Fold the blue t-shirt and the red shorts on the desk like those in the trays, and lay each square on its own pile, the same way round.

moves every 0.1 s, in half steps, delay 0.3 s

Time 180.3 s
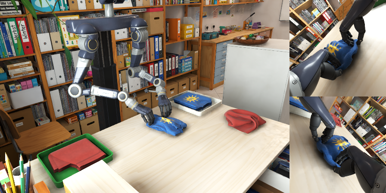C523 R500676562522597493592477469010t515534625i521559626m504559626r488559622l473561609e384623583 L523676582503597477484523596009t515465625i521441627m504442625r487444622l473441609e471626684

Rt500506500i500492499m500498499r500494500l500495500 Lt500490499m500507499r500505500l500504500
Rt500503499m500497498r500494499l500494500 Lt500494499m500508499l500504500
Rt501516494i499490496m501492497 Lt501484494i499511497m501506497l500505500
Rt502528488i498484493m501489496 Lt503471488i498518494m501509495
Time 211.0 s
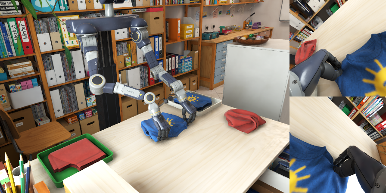C523 R520677518496600505560507421000t515534624i521548625m504547624r488547622l472549609e427601545 L561677560495600505427493567000t515466624i523452625m504452624r488453622l473451609e515619653

hold
Lm501508496
Rt504531486m501492497
R493504504m501492496
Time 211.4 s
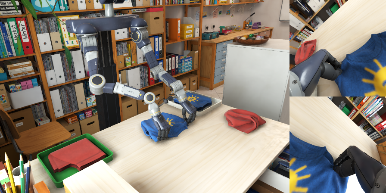C523 R520677518496600505560507421000t515534624i521548625m503546624r488547622l472549609e426601545 L561677559495600505427493567000t514465624i521451625m504452624r488453622l473452609e515619653

hold
Rt504532486i498481491
hold
hold
hold
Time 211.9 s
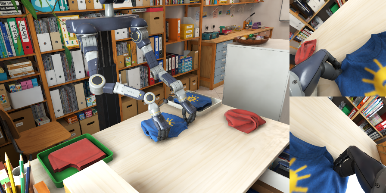C523 R520677518496600505561507421000t516534624i521548625m506546625r488547622l472549609e426601545 L561677560495600505427493567000t515464624i521451625m505452624r488453622l473452609e515619653

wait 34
R494498506 L497500506499502498500
R492490506500498500500 L497494506
R490480507497498499500 L497484506496502497500i498520490
R489472508496498497500 L495472507495502496500
R488466511495498496500 L494466510497504495500
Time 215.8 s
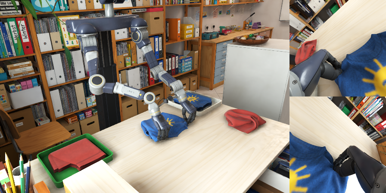C523 R519677518496600505561507421000t516535624i521548625m506546625r488547622l472549609e426601545 L561677560495600505427493568000t515464624i521451625m505452625r488453622l473452609e515619653

R487464509495498496500 L493462508497504495500e525486487
R487464509494498497500 L493462508495504496500
R487462509494498497500e510484490 L496464509495504496500
R488464511496498497500e510482488 L494464510495504496500
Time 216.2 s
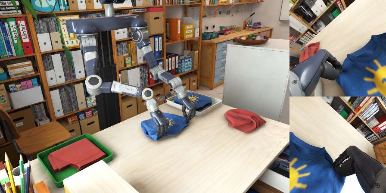C523 R519671519498600503562503421000t516535624i521548625m506546625r488547622l472549609e422601544 L561671560498600502428497569000t515464624i521450626m505451625r488453622l473452609e514620656

R486464512496498497500 L492464511495504496500
R484464513495498496500 L490464512495502496500
R484464513494498497500 L490464512498502496500
R485466515495498498500 L490464512496504497500
